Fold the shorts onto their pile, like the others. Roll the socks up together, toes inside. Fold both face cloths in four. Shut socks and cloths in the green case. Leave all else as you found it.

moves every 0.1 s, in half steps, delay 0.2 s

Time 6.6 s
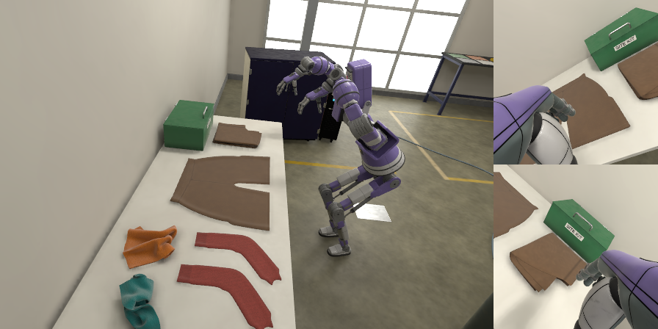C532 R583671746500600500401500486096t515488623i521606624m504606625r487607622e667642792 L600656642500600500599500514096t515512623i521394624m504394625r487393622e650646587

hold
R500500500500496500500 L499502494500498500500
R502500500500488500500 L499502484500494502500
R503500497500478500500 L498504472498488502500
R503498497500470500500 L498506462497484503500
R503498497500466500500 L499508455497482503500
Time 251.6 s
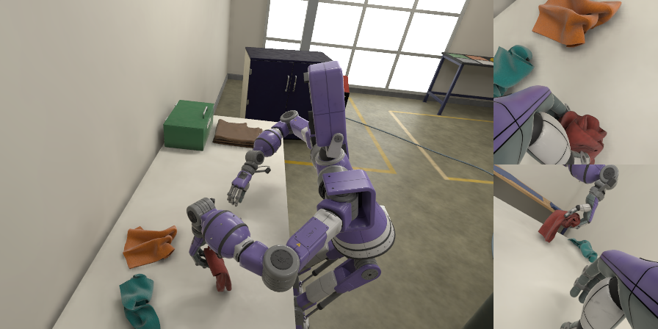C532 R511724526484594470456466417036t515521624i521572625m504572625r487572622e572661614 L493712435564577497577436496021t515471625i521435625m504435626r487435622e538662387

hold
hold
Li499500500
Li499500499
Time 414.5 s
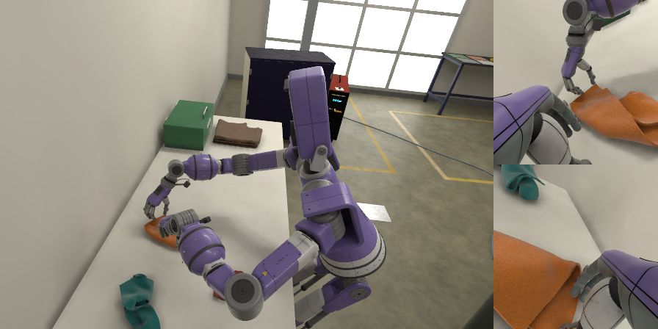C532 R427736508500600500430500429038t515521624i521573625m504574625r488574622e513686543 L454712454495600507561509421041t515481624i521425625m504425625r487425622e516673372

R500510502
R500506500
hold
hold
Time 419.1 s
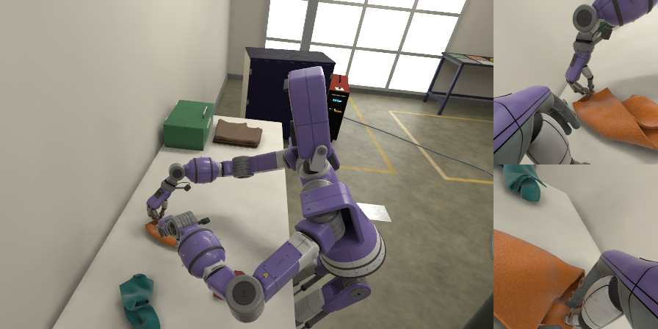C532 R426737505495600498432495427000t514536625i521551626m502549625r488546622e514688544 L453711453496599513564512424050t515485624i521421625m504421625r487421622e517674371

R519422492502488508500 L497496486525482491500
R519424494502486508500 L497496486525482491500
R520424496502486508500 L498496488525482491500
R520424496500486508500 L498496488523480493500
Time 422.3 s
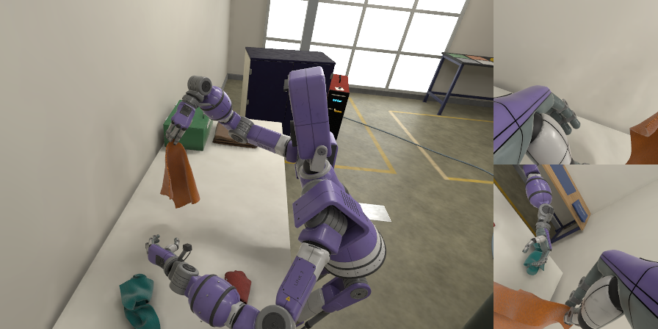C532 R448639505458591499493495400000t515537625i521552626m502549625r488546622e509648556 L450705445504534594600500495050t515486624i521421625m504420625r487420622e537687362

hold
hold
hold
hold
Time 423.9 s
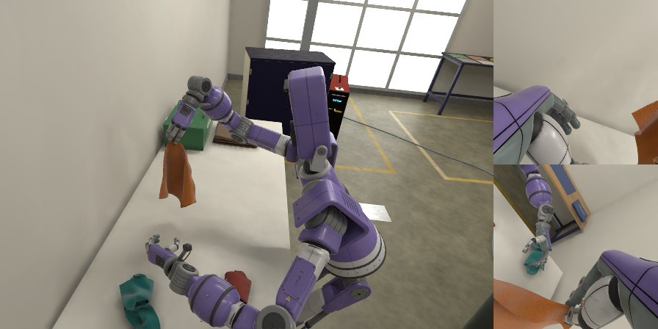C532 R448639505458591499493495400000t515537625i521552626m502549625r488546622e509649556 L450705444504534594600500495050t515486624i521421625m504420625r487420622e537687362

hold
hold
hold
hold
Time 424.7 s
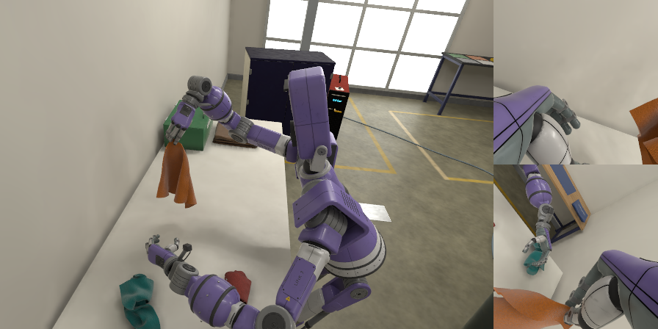C532 R448639505458591499493495400000t515537625i521552626m502549625r488546622e509649556 L450705444504534594600500495050t515486624i521421625m504420625r487420622e537687362

hold
hold
hold
hold
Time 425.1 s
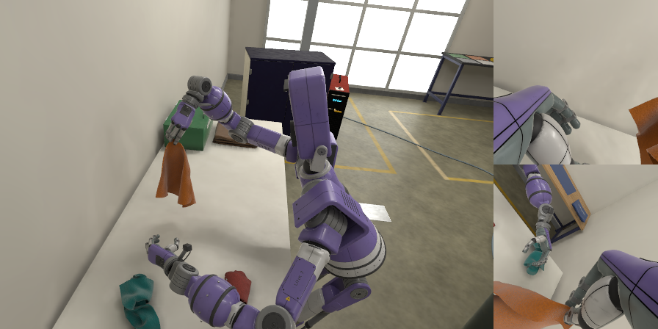C532 R448639505458591499493495400000t515537625i521552626m502549625r488546622e509649556 L450705444504534594600500495050t515486624i521421625m504420625r487420622e537687362

hold
hold
hold
hold
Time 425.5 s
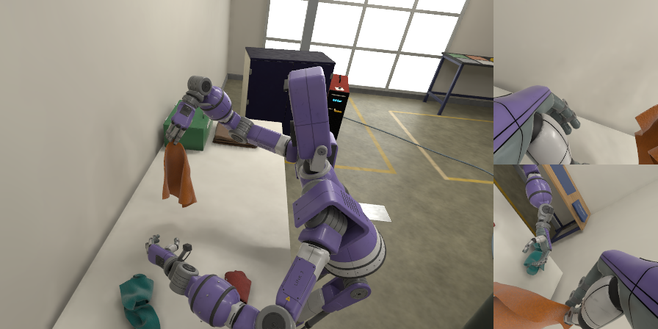C532 R448639505458591499493495400000t515537625i521552626m502549625r488546622e509649556 L450705444504534594600500495050t515486624i521421625m504420625r487420622e537687362

hold
hold
hold
hold
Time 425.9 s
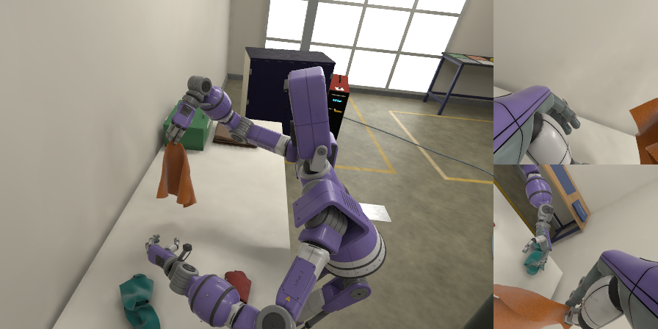C532 R448639505458591499493495400000t515537625i521552626m502549625r488546622e509649556 L450705444504534594600500495050t515486624i521421625m504420625r487420622e537687362

hold
hold
hold
hold
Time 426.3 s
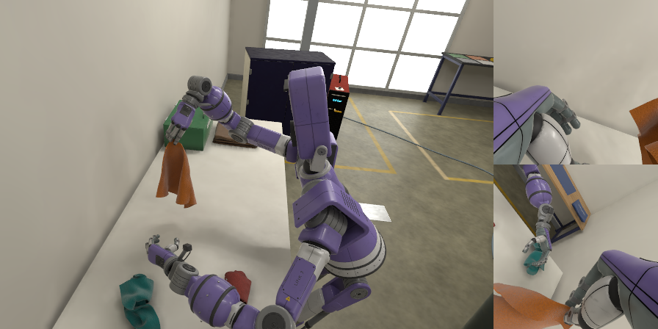C532 R448639505458591499493495400000t515537625i521552626m502549625r488546622e509649556 L450705444504534594600500495050t515486624i521421625m504420625r487420622e537687362

hold
hold
hold
hold
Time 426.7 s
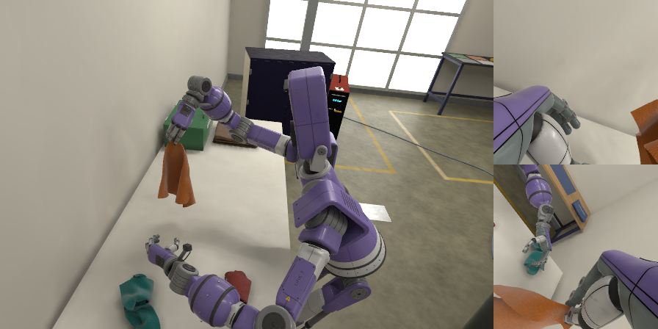C532 R448639505458591499493495400000t515537625i521552626m502549625r488546622e509649556 L450705444504534594600500495050t515486624i521421625m504420625r487420622e537687362

hold
hold
hold
hold
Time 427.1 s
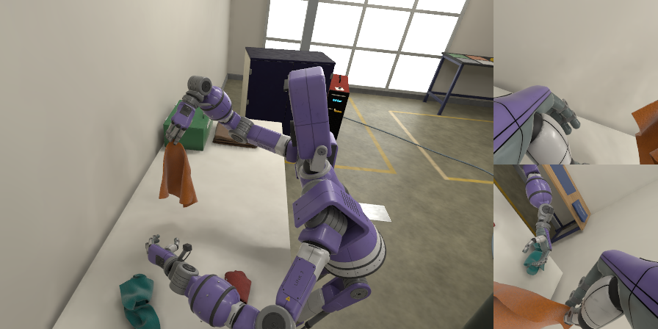C532 R448639505458591499493495400000t515537625i521552626m502549625r488546622e509649556 L450705444504534594600500495050t515486624i521421625m504420625r487420622e537687362

hold
hold
hold
hold
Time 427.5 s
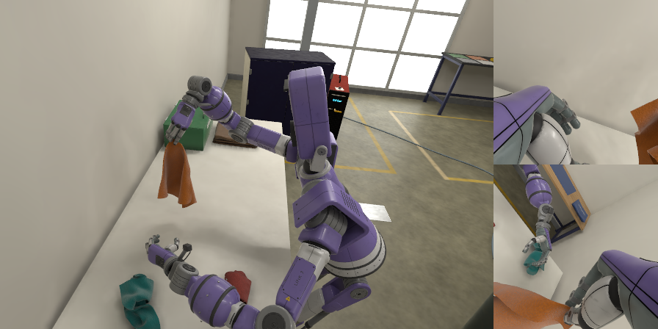C532 R448639505458591499493495400000t515537625i521552626m502549625r488546622e509649556 L450705444504534594600500495050t515486624i521421625m504420625r487420622e537687362

hold
hold
hold
hold
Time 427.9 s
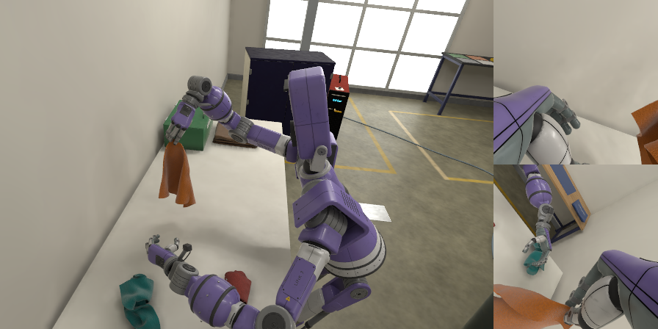C532 R448639505458591499493495400000t515537625i521552626m502549625r488546622e509649556 L450705444504534594600500495050t515486624i521421625m504420625r487420622e537687362

hold
hold
hold
hold
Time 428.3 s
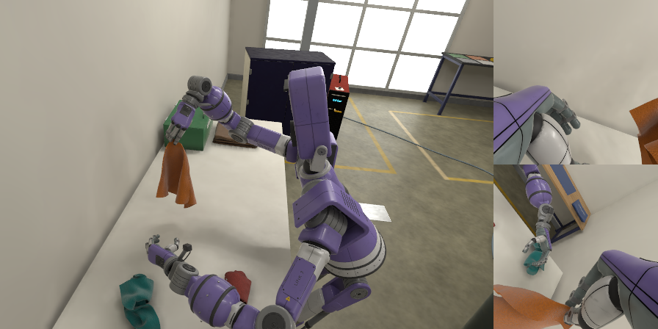C532 R448639505458591499493495400000t515537625i521552626m502549625r488546622e509649556 L450705444504534594600500495050t515486624i521421625m504420625r487420622e537687362

hold
hold
hold
hold
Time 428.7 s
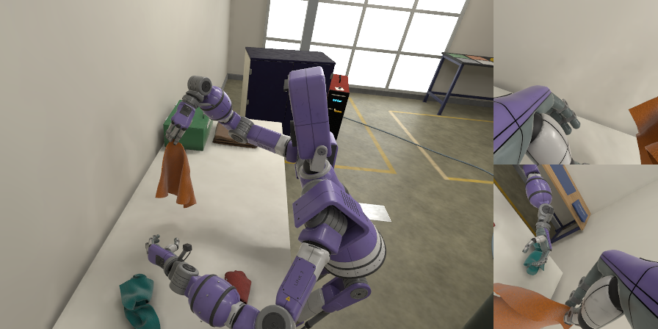C532 R448639505458591499493495400000t515537625i521552626m502549625r488546622e509649556 L450705444504534594600500495050t515486624i521421625m504420625r487420622e537687362

hold
hold
hold
hold
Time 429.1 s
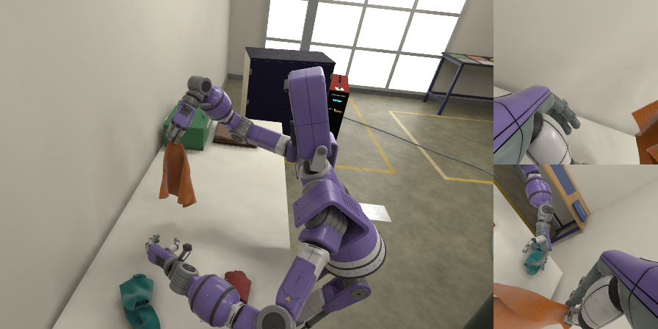C532 R448639505458591499493495400000t515537625i521552626m502549625r488546622e509649556 L450705444504534594600500495050t515486624i521421625m504420625r487420622e537687362

hold
hold
hold
hold
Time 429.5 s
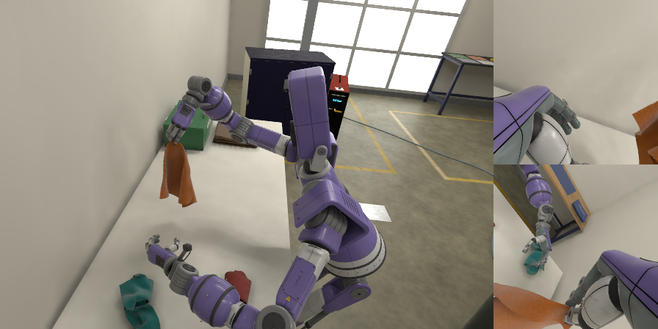C532 R448639505458591499493495400000t515537625i521552626m502549625r488546622e509649556 L450705444504534594600500495050t515486624i521421625m504420625r487420622e537687362

hold
hold
hold
hold
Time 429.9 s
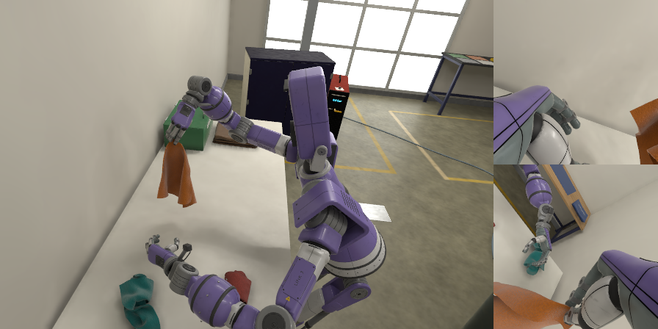C532 R448639505458591499493495400000t515537625i521552626m502549625r488546622e509649556 L450705444504534594600500495050t515486624i521421625m504420625r487420622e537687362

hold
hold
hold
hold
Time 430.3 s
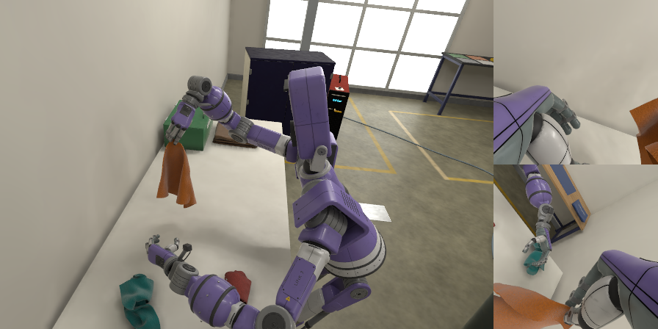C532 R448639505458591499493495400000t515537625i521552626m502549625r488546622e509649556 L450705444504534594600500495050t515486624i521421625m504420625r487420622e537687362

hold
hold
hold
R504500501500494502500 L502500500
R507500503500488502500 L506498501
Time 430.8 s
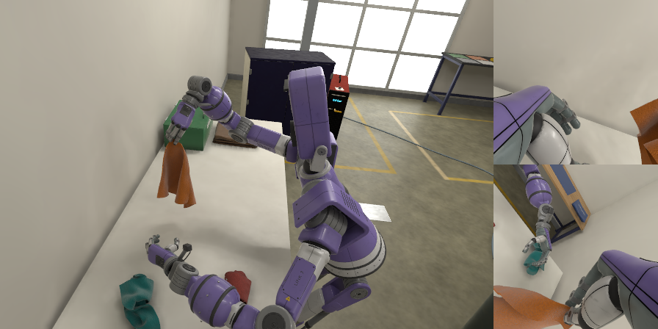C532 R448639505458591499493495400000t515537625i521552626m502549625r488546622e509649556 L450705444504534594600500495050t515486624i521421625m504420625r487420622e537687362

R511500504500482500500 L511496502
R513500503500478498500 L513496501
R515500503500476500500 L513498501
R513500503502476500500 L513498503
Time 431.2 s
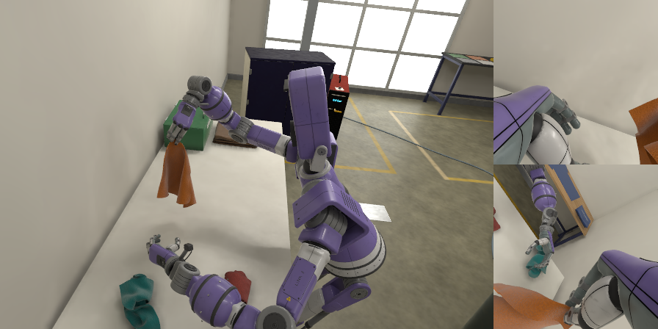C532 R449639505457590495501495400000t515537625i521552626m502549625r488546622e509649556 L451704445504534594600500496050t515486624i521421625m504420625r487420622e538686361

R515500503502476500500 L513496503
R515498503500478500500 L515496501
R513500503500478500500e500494500 L515496503
R513500503500476500500t504540479i497474487m503490495e503486505 L513496503
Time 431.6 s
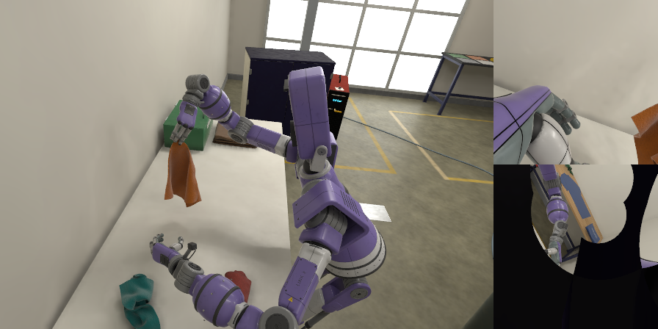C532 R452639506459591489518496402000t516537625i521552626m502548625r488546622e509648555 L453704445504534594600500496050t515486624i521421625m504420625r487420622e539685360

R513500503500476500500e506482509 L513496501
R513500505502476500500e506482507 L513496501
R515500503502476500500e505484505 L515496503
R513500503500478500500e502490502 L513496503
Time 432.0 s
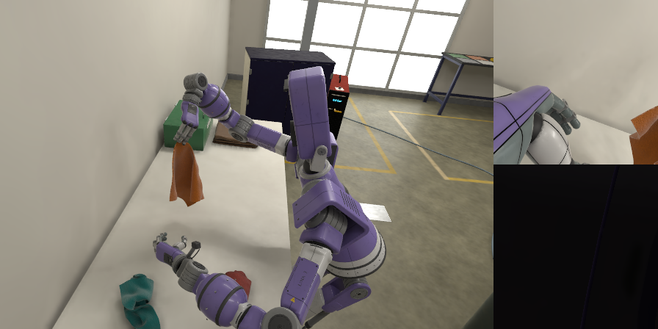C532 R455639506461590482534496406000t516537625i522552626m502548625r488546622e509646556 L456703446504534594600500496050t515486624i521421625m504420625r487420622e541684358

R513498503500478500500e502486502 L513496501
R513502503500476498500e505484503 L515498501
R513500503500476500500e505482503 L513496501
R513498503500476500500e504480501 L513496503
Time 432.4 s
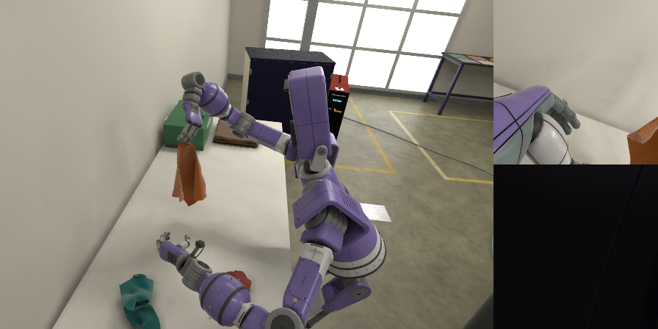C532 R458640507465590475551496414000t517537625i522553626m502548625r488546622e510642557 L460702446504534594600500496050t515486624i521421625m504420625r487420622e542682356

R513500503502476500500e502480498 L513496503
R513500503502478500500e504484499 L513496501
R513500503500478500500e504482501 L513496501
R513500503500476500500e504480499 L513496501
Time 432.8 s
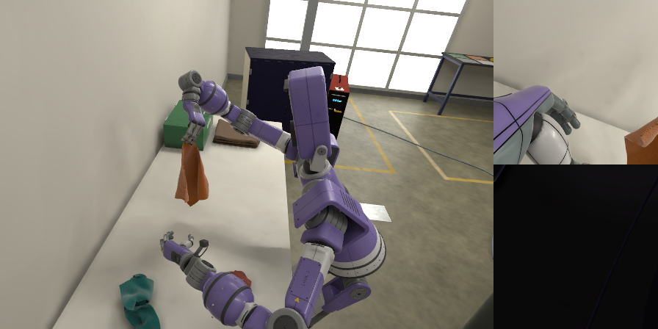C532 R461639507469590470564496423000t517537625i522553626m502548625r488546622e511639557 L462701446504534594600500496050t515486624i521421625m504420625r487420622e543680355

R513500503500476500500e499480496 L515496503
R513500501502476500500e499484494 L515496503
R513500501502480500500e499486496 L511496502
R511498502500482500500e502484498 L511498502e502494498
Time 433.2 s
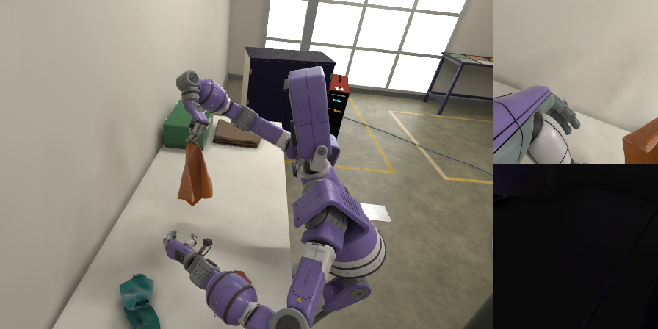C532 R464639508475590466576496435000t517538625i522553626m502548625r488546622e511636557 L465700447504534594600500496050t515486624i521421625m504420625r487420622e545678354

R507500503500486500500e504486499 L509500502e501492494
R505500503500490500500 L506498501e499492496
Le500494498
Re500494500
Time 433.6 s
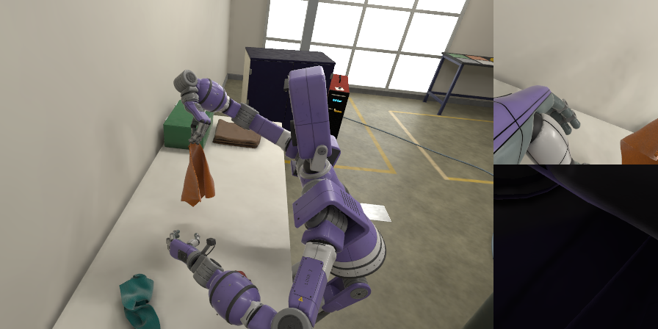C532 R466639508479591463584497445000t517538625i522553627m502548625r488546622e511632556 L467700447504534594600500495050t515486624i521421625m504420625r487420622e545677353

hold
hold
hold
hold
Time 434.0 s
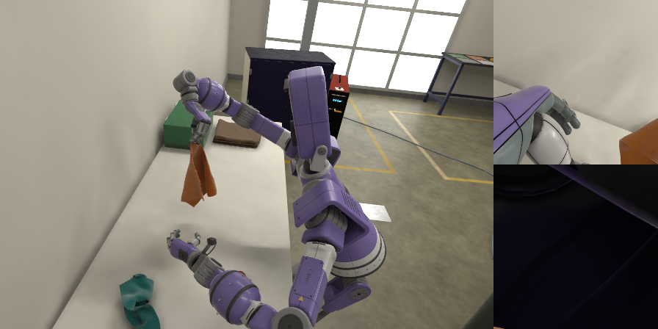C532 R466639508480591462585497447000t517538625i522553627m502548625r488546622e512631556 L467700447504534594600500495050t515486624i521421625m504420625r487420622e545676352

hold
hold
hold
hold
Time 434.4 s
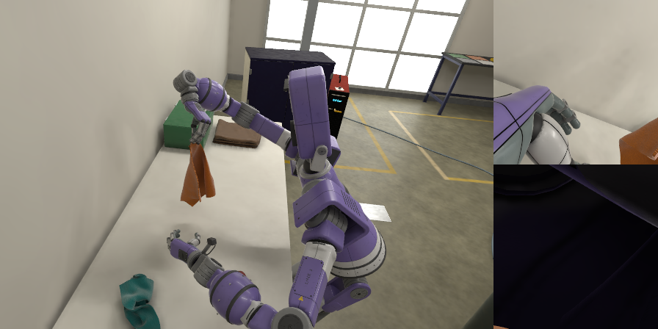C532 R466639508480591462585497447000t517538625i522553627m502548625r488546622e512631556 L467700447504534594600500495050t515486624i521421625m504420625r487420622e545676352

hold
hold
hold
hold
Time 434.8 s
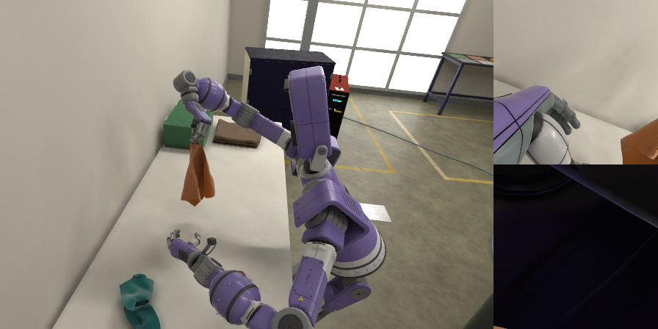C532 R466639508480591462585497447000t517538625i522553627m502548625r488546622e512631556 L467700447504534594600500495050t515486624i521421625m504420625r487420622e545676352

hold
hold
hold
hold
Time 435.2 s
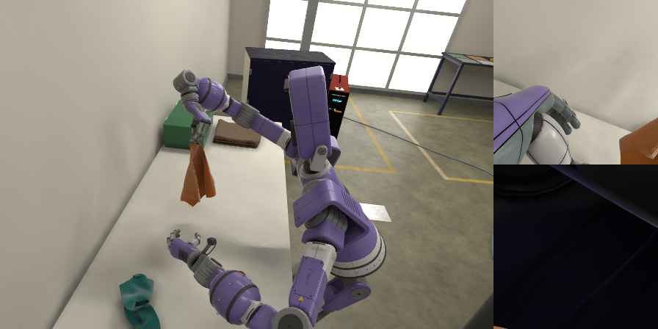C532 R466639508480591462585497447000t517538625i522553627m502548625r488546622e512631556 L467700447504534594600500495050t515486624i521421625m504420625r487420622e545676352

hold
hold
hold
hold
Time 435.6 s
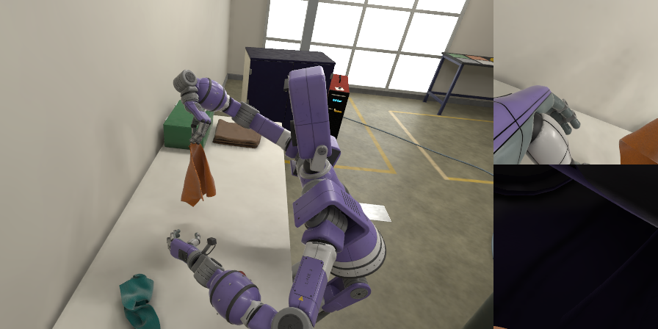C532 R466639508480591462585497447000t517538625i522553627m502548625r488546622e512631556 L467700447504534594600500495050t515486624i521421625m504420625r487420622e545676352

hold
hold
hold
hold
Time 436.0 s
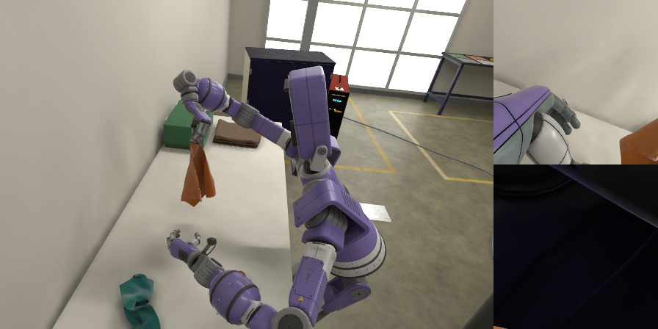C532 R466639508480591462585497447000t517538625i522553627m502548625r488546622e512631556 L467700447504534594600500495050t515486624i521421625m504420625r487420622e545676352

hold
hold
hold
hold
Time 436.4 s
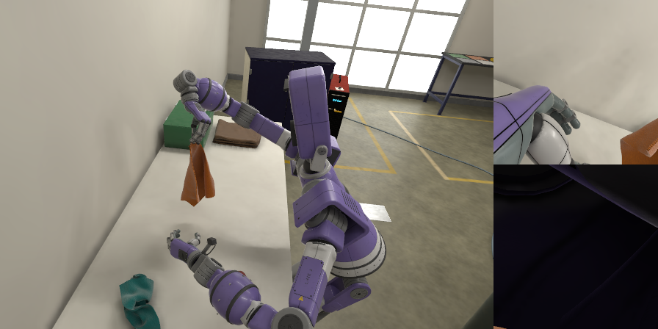C532 R466639508480591462585497447000t517538625i522553627m502548625r488546622e512631556 L467700447504534594600500495050t515486624i521421625m504420625r487420622e545676352

hold
hold
hold
hold
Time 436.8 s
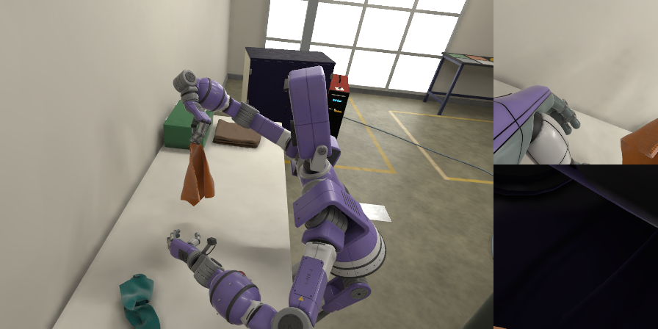C532 R466639508480591462585497447000t517538625i522553627m502548625r488546622e512631556 L467700447504534594600500495050t515486624i521421625m504420625r487420622e545676352

hold
hold
hold
hold
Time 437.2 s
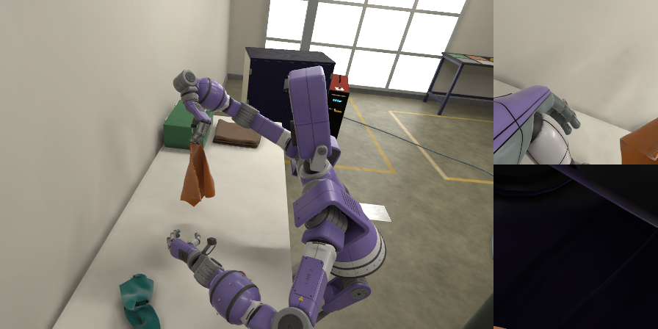C532 R466639508480591462585497447000t517538625i522553627m502548625r488546622e512631556 L467700447504534594600500495050t515486624i521421625m504420625r487420622e545676352

hold
hold
hold
hold
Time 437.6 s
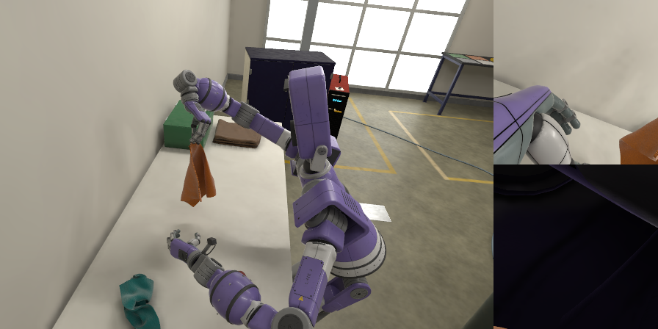C532 R466639508480591462585497447000t517538625i522553627m502548625r488546622e512631556 L467700447504534594600500495050t515486624i521421625m504420625r487420622e545676352

hold
hold
hold
hold
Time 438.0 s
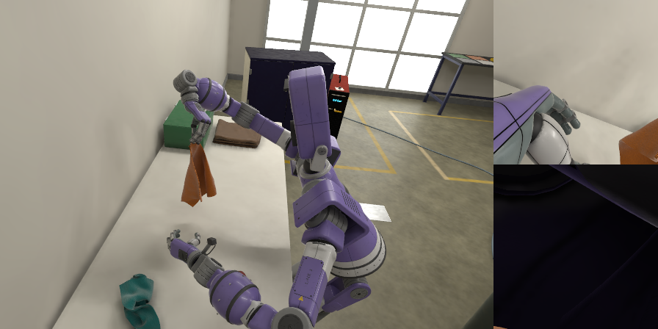C532 R466639508480591462585497447000t517538625i522553627m502548625r488546622e512631556 L467700447504534594600500495050t515486624i521421625m504420625r487420622e545676352

hold
hold
hold
hold
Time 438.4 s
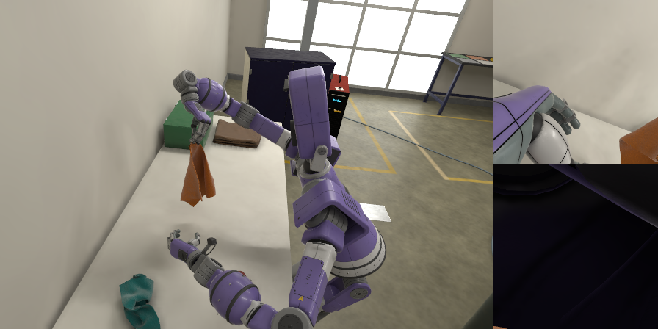C532 R466639508480591462585497447000t517538625i522553627m502548625r488546622e512631556 L467700447504534594600500495050t515486624i521421625m504420625r487420622e545676352

hold
hold
hold
hold
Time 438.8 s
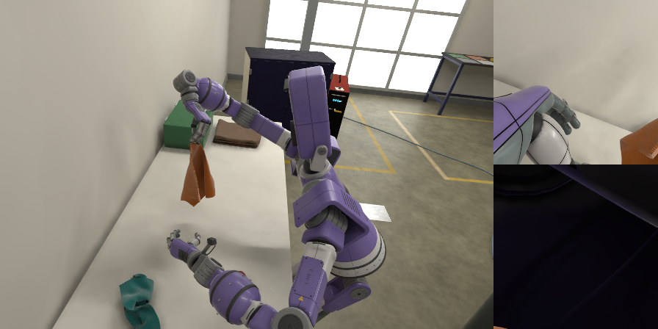C532 R466639508480591462585497447000t517538625i522553627m502548625r488546622e512631556 L467700447504534594600500495050t515486624i521421625m504420625r487420622e545676352

hold
hold
hold
hold
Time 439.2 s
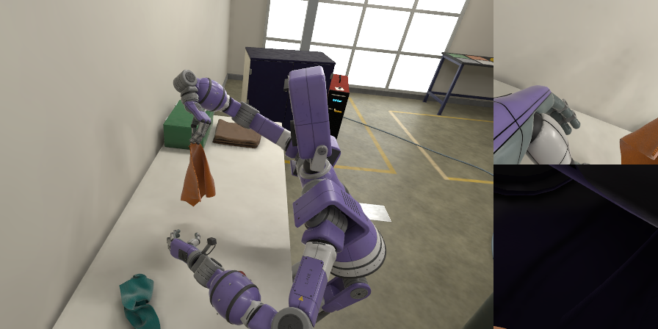C532 R466639508480591462585497447000t517538625i522553627m502548625r488546622e512631556 L467700447504534594600500495050t515486624i521421625m504420625r487420622e545676352

hold
hold
L502496510498498500500
L506488519498496500500
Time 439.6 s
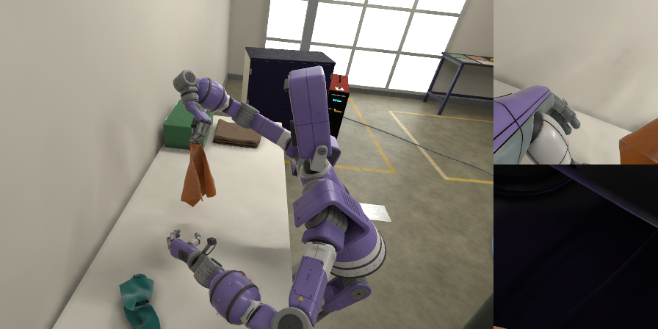C532 R466639508480591462585497447000t517538625i522553627m502548625r488546622e512631556 L467700447504534594600500495050t515486624i521421625m504420625r487420622e545676352

L512480526498494500500
L513480530498492498500
L511478534498490498500
L510474537496488501500
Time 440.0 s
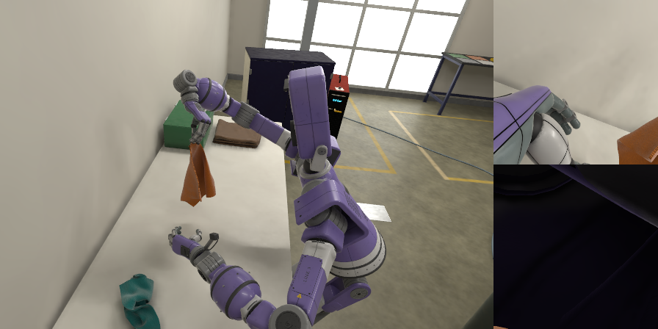C532 R466639508480591462585497447000t517538625i522553627m502548625r488546622e512631556 L468697451502535593600500498050t515486624i521421625m504420625r487420622e544673352

L512472538496488501500
L513472540496488499500
L513472540496488499500e478538533
L513472540496488501500e473536536
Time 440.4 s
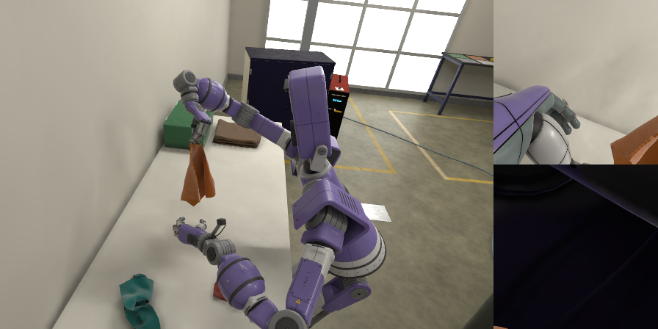C532 R466639508480591462585497447000t517538625i522553627m502548625r488546622e512631556 L471692458495538592600500506050t515486624i521421625m504420625r487420622e544684357

L515472540496488501500e469534539
L512474536496490501500
L511476530498492500500
L509484523498494500500
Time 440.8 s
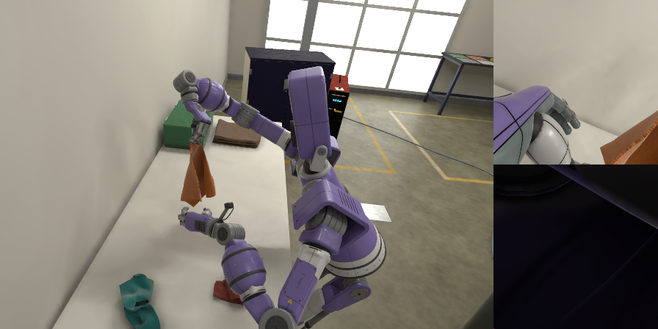C532 R466639508480591463585497447000t517538625i522553627m502548625r488546622e512632556 L473687466487541590599500515050t515486624i521421625m504420625r487420622e539692364

L505490515498496500500
hold
hold
hold
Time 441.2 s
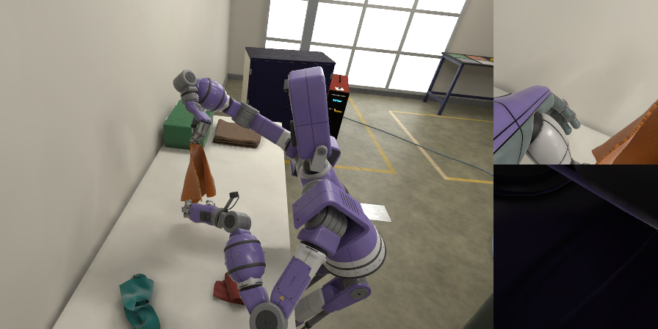C532 R466639508480591462585497447000t517538625i522553627m502548625r488546622e512632556 L474683471482542589598500520050t515486624i521421625m504420625r487420622e534696370

L504500507t500495500i500504500m500505500r500505500
L505502515t500494500i500505500
L507504523i500505500m500505500r500505500
L506504527i500502500m500501500r500503500
